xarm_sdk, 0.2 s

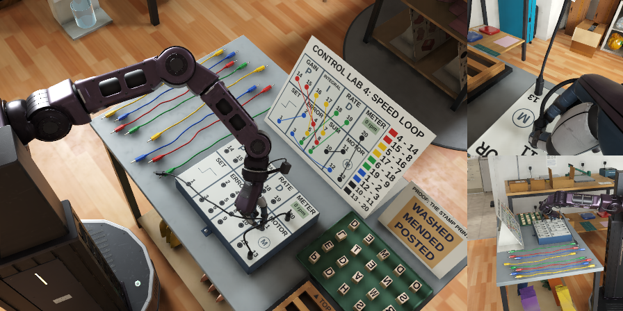R -272 -553 84, -47 -23 -85, -42 91 -1, 0, tips 14 31 104, 13 49 105, 6 37 54, -9 36 48, -18 35 44. Base. Camera -690 -292 1170, 49 -21 -85, -39 -92 1
arm.set_servo_cartesian([-272.1, -552.9, 84.4, -179.0, -31.3, -155.4])
arm.set_gripper_position(0)
arm.move_thumb(13.9, 31.4, 103.7)
arm.move_index(13.3, 49.2, 105.5)
arm.move_middle(5.8, 37.4, 54.0)
arm.move_ring(-8.8, 35.6, 48.3)
arm.move_little(-18.1, 34.6, 43.5)
base.move(0.0, 0.0, 0.0)

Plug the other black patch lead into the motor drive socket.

arm.set_servo_cartesian([-271.2, -555.3, 77.4, -179.0, -29.1, -155.4])
arm.move_thumb(16.9, 63.4, 85.7)
arm.move_index(20.3, 15.2, 84.5)
arm.move_middle(5.8, 37.4, 53.0)
arm.move_ring(-8.3, 36.3, 47.1)
arm.move_little(-18.1, 35.6, 42.5)
